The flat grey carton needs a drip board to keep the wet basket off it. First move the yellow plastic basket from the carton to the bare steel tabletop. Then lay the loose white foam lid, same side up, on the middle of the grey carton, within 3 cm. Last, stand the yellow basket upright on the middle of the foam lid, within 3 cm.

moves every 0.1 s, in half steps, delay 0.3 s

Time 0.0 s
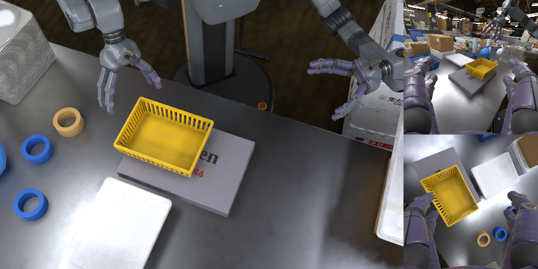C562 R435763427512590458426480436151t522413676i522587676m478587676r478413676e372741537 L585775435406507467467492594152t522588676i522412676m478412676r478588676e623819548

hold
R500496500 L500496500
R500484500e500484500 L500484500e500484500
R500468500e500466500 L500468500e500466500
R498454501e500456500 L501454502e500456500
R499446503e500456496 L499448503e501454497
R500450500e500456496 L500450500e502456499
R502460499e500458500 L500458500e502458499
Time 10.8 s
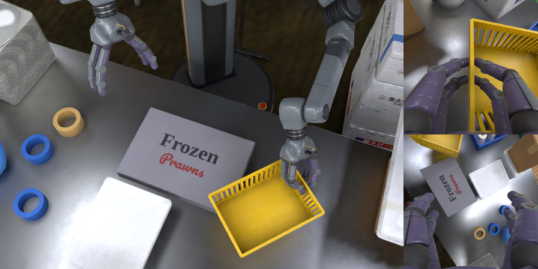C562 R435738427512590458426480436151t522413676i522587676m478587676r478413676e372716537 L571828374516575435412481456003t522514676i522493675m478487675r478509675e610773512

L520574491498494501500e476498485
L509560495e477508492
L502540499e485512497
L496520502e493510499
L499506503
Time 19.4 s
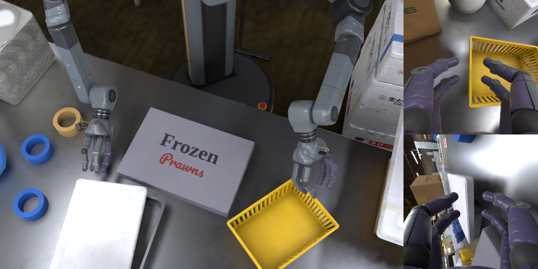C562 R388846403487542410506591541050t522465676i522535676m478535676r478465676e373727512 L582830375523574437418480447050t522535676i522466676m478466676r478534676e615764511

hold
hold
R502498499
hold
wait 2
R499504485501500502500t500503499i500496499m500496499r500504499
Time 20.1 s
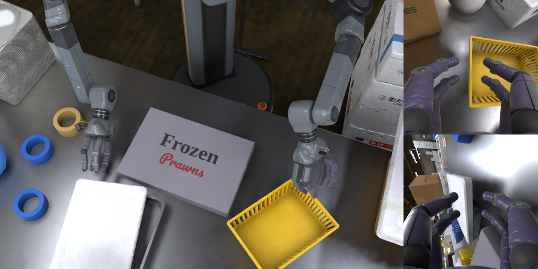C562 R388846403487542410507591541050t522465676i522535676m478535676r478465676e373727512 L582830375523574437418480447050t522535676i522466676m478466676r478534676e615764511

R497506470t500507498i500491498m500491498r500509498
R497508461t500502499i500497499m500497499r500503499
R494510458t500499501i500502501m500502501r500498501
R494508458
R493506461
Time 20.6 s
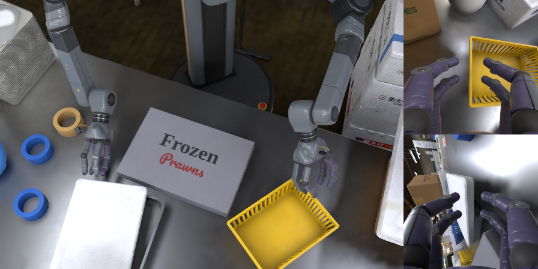C562 R388847399487542410506591542040t522470675i522529675m478529675r478471675e374729510 L582830375523574437418480447050t522535676i522466676m478466676r478534676e615764511

R494502467
R497502472
R497502486
R501500497
hold
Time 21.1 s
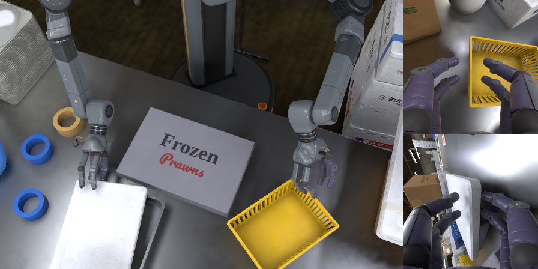C562 R387849388487542410506591542046t522468676i522532676m478532676r478468676e375733504 L582830375523574437418480447050t522535676i522466676m478466676r478534676e615764511

hold
R500500500
hold
hold
hold
R498500501
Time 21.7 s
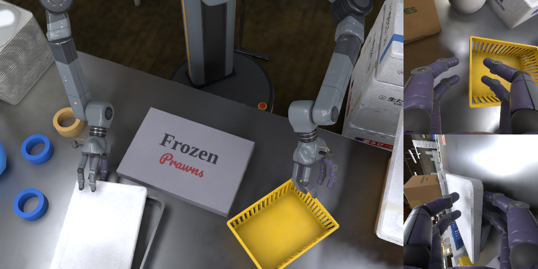C562 R386849386487542410506591542046t522468676i522532676m478532676r478468676e376733503 L582830375523574437418480447050t522535676i522466676m478466676r478534676e615764511

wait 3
Rt500506500i500495500m500495500r500505500
hold
Rt500506500i500495500m500495500r500505500
Rt500506500i500495500m500495500r500505500
Rt500506500i500495500m500495500r500505500
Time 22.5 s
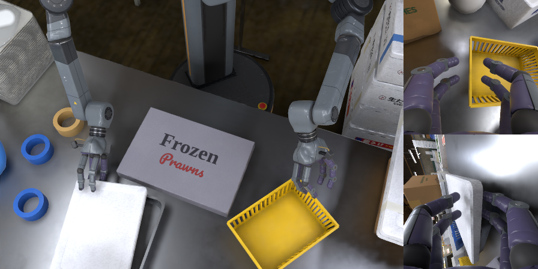C562 R386849387487542410506591542040t522471676i522530676m478530676r478470676e376733503 L582830375523574437418480447050t522535676i522466676m478466676r478534676e615764511

Rt500506500i500495500m500495500r500505500
Rt500501500i500499500m500499500r500505500
Rr500505500
Rr500502499
Rt500512496i500484495m500484495r500514495
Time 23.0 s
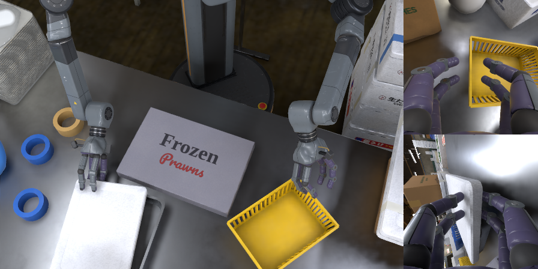C562 R386849387487542410506591542027t522478677i522525677m478525677r478477676e376734503 L582830375523574437418480447050t522535676i522466676m478466676r478534676e615764511

Rt500521491i500470488m500470488r500527488
Rt500527487i500462481m500462481r500536481
Ri500465483m500465483
Rm500468484
Ri500468485
hold
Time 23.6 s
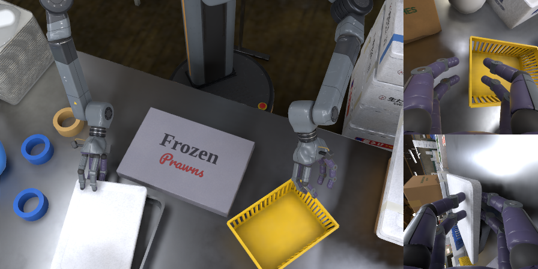C562 R386849386487542410506591542018t522482675i522519675m478519675r478482675e376734503 L582830375523574437418480447050t522535676i522466676m478466676r478534676e615764511

hold
R501478502496500502500
R503454501490500503500
R503432501485498501500e487482536
R500420500480498501500i500470486m500470487
R501430502481500503500
R502448499486500503500
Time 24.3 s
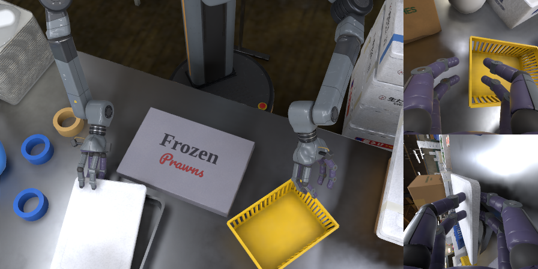C562 R386844387486538409505592538017t522482675i522518674m478518673r478482675e375732505 L582830375523574437418480447050t522535676i522466676m478466676r478534676e615764511

R502474499
hold
R500498500497500499500
hold
hold
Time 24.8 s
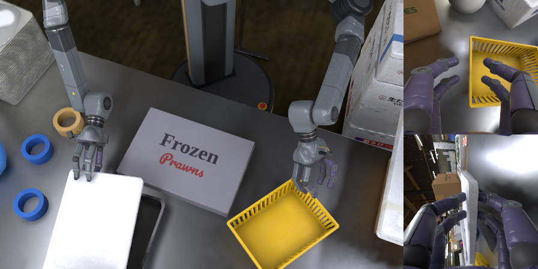C562 R387828387486526405503597526015t522484674i522518674m478517673r478483674e373728512 L582830375523574437418480447050t522535676i522466676m478466676r478534676e615764511

R509500518498492501500
R519502535497484499500
R523502544499476498500
R526500545499468498500
R522502541500464500500
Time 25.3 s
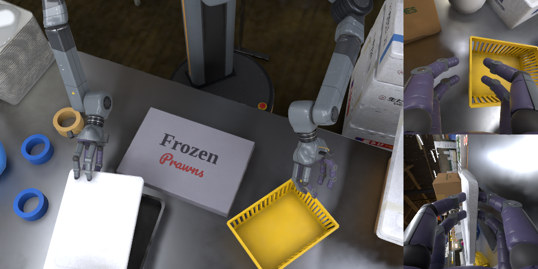C562 R387828388488525404502597525015t522484674i522518674m478517673r478483674e373728513 L582830375523574437418480447050t522535676i522466676m478466676r478534676e615764511

R515502533498462501500
R511502526499462498500
R511502521499462498500m500472487r500534482
R510502519500462500500
R510502519500462500500
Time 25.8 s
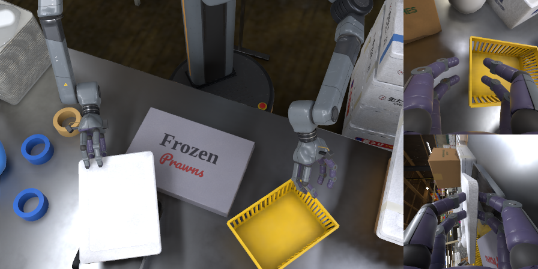C562 R394829399516524404495597524015t522484674i522518674m478517673r478483674e373723517 L582830375523574437418480447050t522535676i522466676m478466676r478534676e615764511

R508500519500462500500
R509502518500462500500
R512502518500464500500e502512483
R512500518499464498500e503516480
R511498517499462498500e505518475
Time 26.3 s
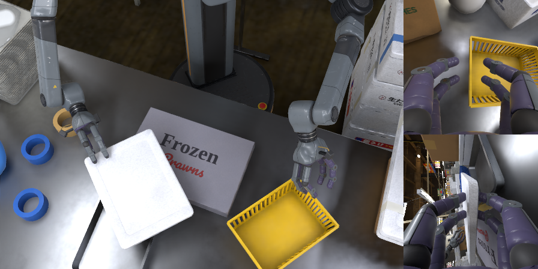C562 R398830405548524416487597521015t522484674i522518674m478517673r478483674e374721513 L582830375523574437418480447050t522535676i522466676m478466676r478534676e615764511

R511502517500462500500e506518477
R511502517500464500500
R511502517499464498500
R514506518500464500500m500473488
R517514520500468500500
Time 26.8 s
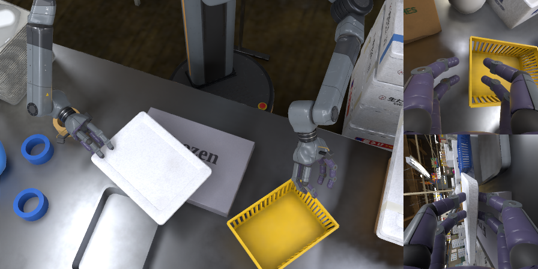C562 R402830411575524438481597515015t522484674i522518674m478517673r478483674e375725507 L582830375523574437418480447050t522535676i522466676m478466676r478534676e615764511

R519536524501478502500
R519556526502488504500
R515556519503496505500
R506546508504500507500
R504538503504500507500
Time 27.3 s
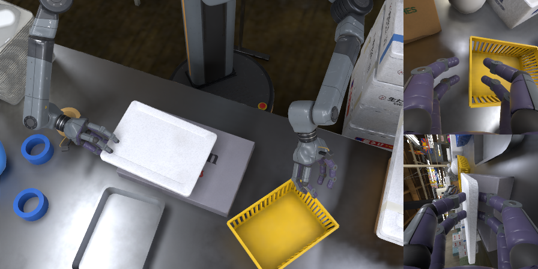C562 R406835418589525463476597509015t522484674i522518674m478517673r478483674e377733499 L582830375523574437418480447050t522535676i522466676m478466676r478534676e615764511

R501532502504500507500
R501520502503500505500i500468484m500470486
R500506500
hold
hold
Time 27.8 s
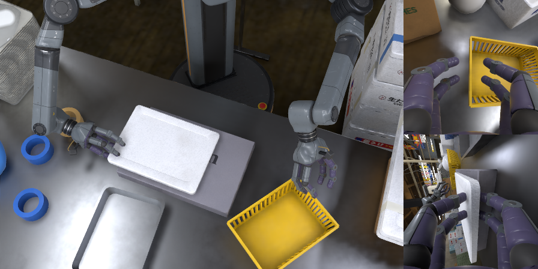C562 R408847420589531465471595510015t522485674i522519675m478519675r478484674e379738495 L582830375523574437418480447050t522535676i522466676m478466676r478534676e615764511

Rt500511496i500482493m500483494r500517493
Rt500499500i500499500m500499500r500501500
Rt500499500i500501500m500501500r500499500
Rt500498500i500502500m500502500r500498500
Rt500497500i500502499m500502499r500497500
Rt500492500i500506499m500506499r500491500
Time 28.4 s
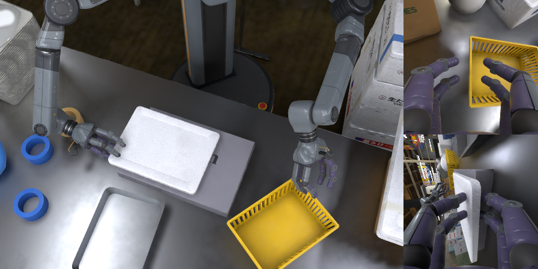C562 R408848420588532466470595511019t522483674i522521676m478521676r478483674e379739495 L582830375523574437418480447050t522535676i522466676m478466676r478534676e615764511

Rt500489501i500507499m500507499r500489501
Ri500505500m500505500
Rt500496501r500496501
Rt500499501i500500501
hold
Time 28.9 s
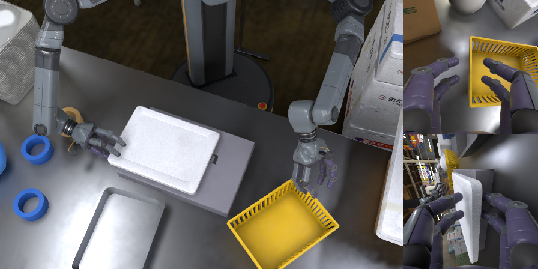C562 R408848420588532466470595511037t522473675i522529675m478529675r478473675e379738495 L582830375523574437418480447050t522535676i522466676m478466676r478534676e615764511

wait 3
R489500506501500502500
R473500512502500504500
R462496518503500505500
R463492524503500510500
R476490524505500513500
R494490519507500512500
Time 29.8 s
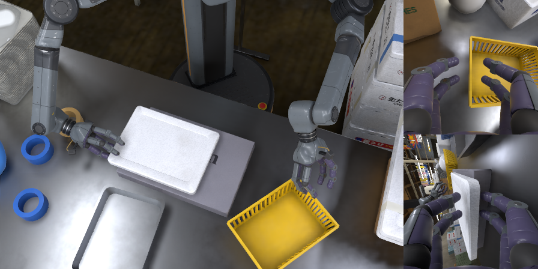C562 R405848422588534466469594512040t522471676i522530676m478530675r478471676e379738495 L582830375523574437418480447050t522535676i522466676m478466676r478534676e615764511

R507490512504500512500
R508490511503500510500e497466515
R507490512505500509500e502462504
R509488518507500512500e505448504
R514480522508500519500e508428507
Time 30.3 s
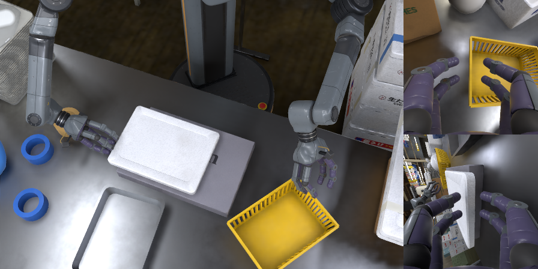C562 R401846427584544467459590516040t522471676i522530676m478530675r478471676e376730502 L582830375523574437418480447050t522535676i522466676m478466676r478534676e615764511

R524478528507500521500e513422502
R533482532507498517500e516430501
R537490530505498509500e514450497
R536496526502500504500e513468491
R542500512e514478484
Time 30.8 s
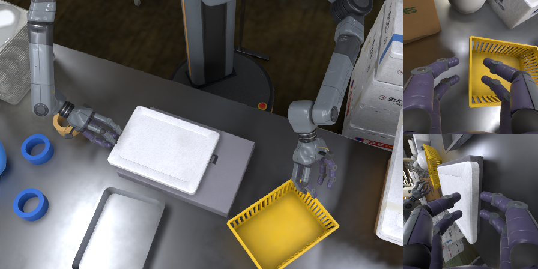C562 R404843433576557469447582521040t522471676i522530676m478530675r478471676e378714503 L582830375523574437418480447050t522535676i522466676m478466676r478534676e615764511

R551500493e514490475
R554498483e515490472
R553498481e517492468
R553500481e516494471
R549500481e514496475
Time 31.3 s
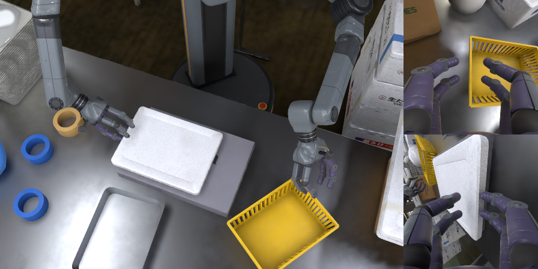C562 R415842437573561471443579522040t522471676i522530676m478530675r478471676e382705499 L582830375523574437418480447050t522535676i522466676m478466676r478534676e615764511

R541498483e512496480
R528498489e509498486
R517498493e505498493
hold
hold
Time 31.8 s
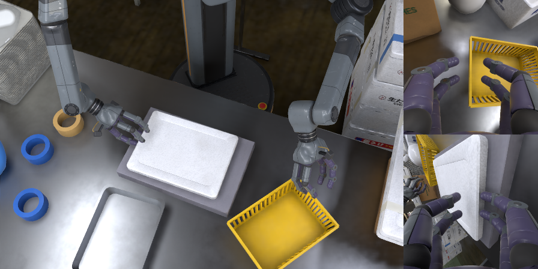C562 R429842432573561471443579522040t522471676i522530676m478530675r478471676e386703492 L582830375523574437418480447050t522535676i522466676m478466676r478534676e615764511

R497498504t500499500i500501499m500501500r500499500
R486490507t500498500i500502499m500502500r500498500
R473478512503500501500i500502500
R456460519
R442448526
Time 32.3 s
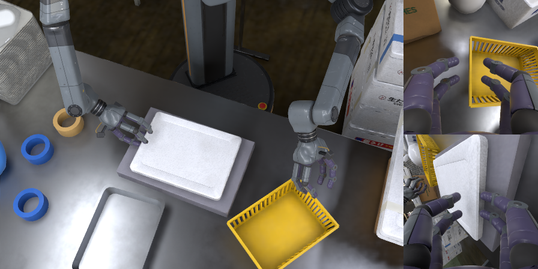C562 R431841431573561471443579522040t522471676i522530676m478530675r478470676e387702491 L582830375523574437418480447050t522535676i522466676m478466676r478534676e615764511

R437440527
R440442523
R451454519
R467470515499498498500
R483486507
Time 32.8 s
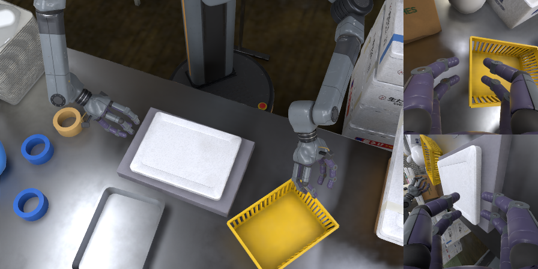C562 R418830437573562471442578523044t522469676i522532676m478532675r478469676e391692494 L582830375523574437418480447050t522535676i522466676m478466676r478534676e615764511

R496496500
hold
hold
L502516495t500496500i500505500m500504500r500496500
L501534488499498498500t500495500i500506500m500505500r500495500
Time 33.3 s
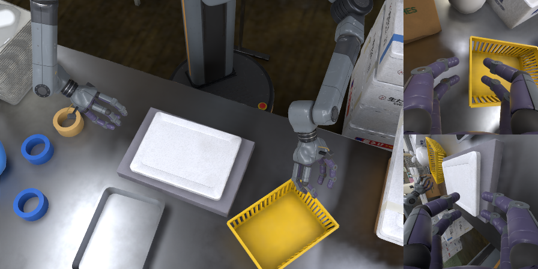C562 R410823440573562471443579522044t522469676i522532676m478532675r478469676e393687496 L582830375523574437418480447050t522535676i522466676m478466676r478534676e615764511

L499546485t500495500r500495500
R500500500 L498550483t500495500i500505500m500505500r500495500
L500554482t500496500m500504500r500496500
L501552484500500500500t500494498i500509497m500508498r500492498
L500544487t500499500i500501500m500502500r500498500
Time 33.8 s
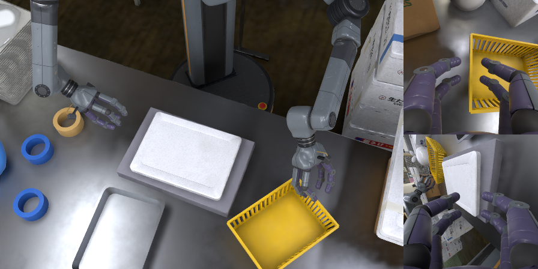C562 R410823440573562471443579522044t522469676i522532676m478532675r478469676e393687496 L582836373524574437418481446040t522530676i522471676m478470676r478530676e611766509

L501534488499498498500e474492485
L502518495t500501501
hold
hold
hold
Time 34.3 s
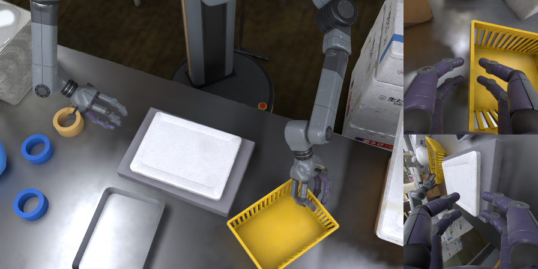C562 R410823440573562471443579522044t522469676i522532676m478532675r478469676e393687496 L582849369525574438418482445031t522526676i522476676m478475675r478525675e602768505

Lt500496500i500505500m500503500r500496500
Lt500495500m500504500r500495500
Lt500495500i500505500m500504500
Lt500495500i500505500m500504500r500495500
Lt500495500i500505500m500504500r500495500
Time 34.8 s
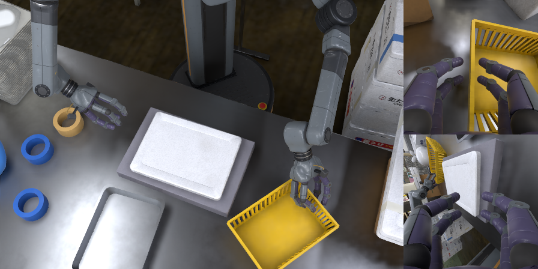C562 R410823440573562471443579522044t522469676i522532676m478532675r478469676e393687496 L583850369525574437418482445030t522524676i522476676m478475676r478524676e602768505

Lt500495500i500505500m500504500r500495500
Lt500501500i500506500m500504500r500495500
Lt500502500i500506500m500504500r500495500
Li500506500m500504500r500495500
Li500506500m500499500r500495500
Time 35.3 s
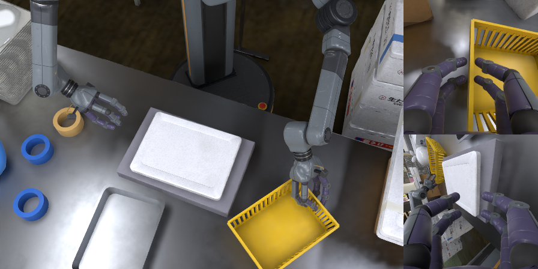C562 R410823440573562471443579522044t522469676i522532676m478532675r478469676e393687496 L583850369525574437418481445014t522516676i522484676m478482676r478517676e602768505

Li500505500r500495500
Lt500495498i500507497m500507498r500493497
Lt500485494i500520489m500522491r500480490
Lt500477489i500532480m500533483r500468481
Lt500476488i500535478m500534481r500465478
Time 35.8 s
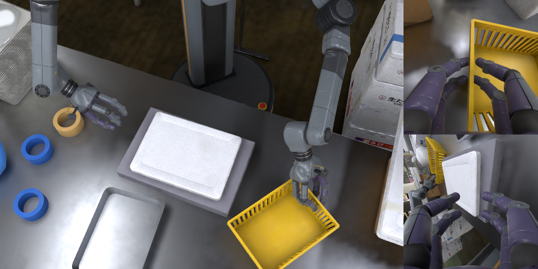C562 R410823440573562471443579522044t522469676i522532676m478532675r478469676e393687496 L583850369525574437418481445009t522518676i522491677m478483676r478511677e602768505

Li500534479
Lr500466479
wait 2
L500480500
L500458500
L500434500499502503500
L500418500
L500412500
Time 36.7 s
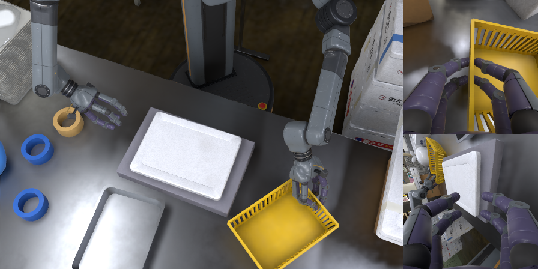C562 R410823439573562472443579522044t522469676i522532676m478532675r478469676e393687496 L583848369526574438418482445003t522515675i522493675m478487675r478509675e602767505

L500416500
L500434500
L499454498501500502500
L502478499
hold
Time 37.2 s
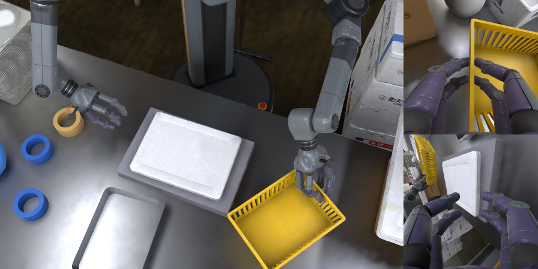C562 R410823440574561472443579522044t522469676i522532676m478532675r478469676e393687496 L583827369524574437418481446003t522515675i522493675m478487675r478509675e610760506

hold
hold
L479500511498506501500
L456500523498516501500
L435498535498524501500
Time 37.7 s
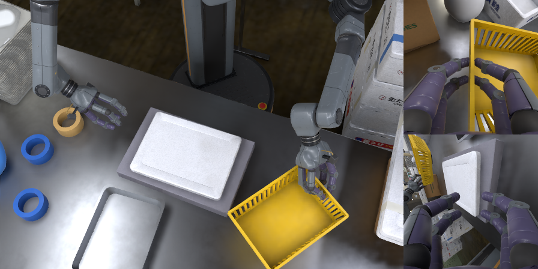C562 R410823440573562471443579522044t522469676i522532676m478532675r478469676e393687496 L583821368524575438418481446003t522515675i522493675m478487674r478509675e611757505

L418496541499530503500
L409498546499532503500
L407500547498534501500i500533480
L405500548500534500500
L405500548501534502500
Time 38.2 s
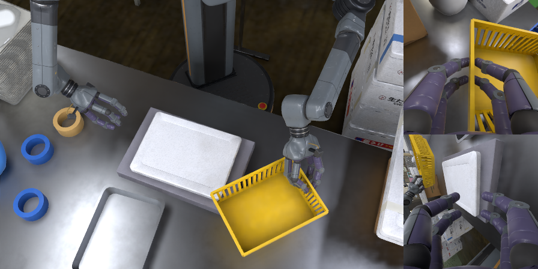C562 R410823440574562472443579522044t522469676i522532676m478532675r478469676e393687496 L568821375513574434410481461003t522515675i522493675m478487674r478509675e615759509

L406498545499536503500
L406498545499536503500
L407498547501534502500
L407500547501534502500
L406502545499534503500
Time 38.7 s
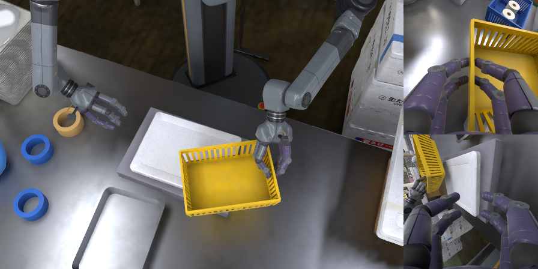C562 R410823440574561472443579522044t522469676i522532676m478532675r478469676e393687496 L541821388491573433402481492003t522515675i522493675m478487674r478509675e617761511

L410506543499532503500
L423520539501528502500
L440536532501524502500
L462538518499514503500
L486534507
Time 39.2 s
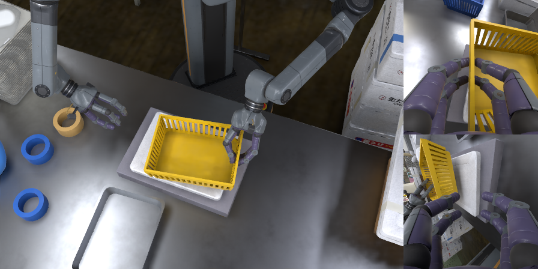C562 R410823440573562471443579522044t522469676i522532676m478532675r478469676e393687496 L514822400470573439405481523003t522515675i522493675m478487674r478509675e614763510

L497520504501502502500
hold
hold
hold
L502498499500500500500t500482491i500525486m500526487r500473485
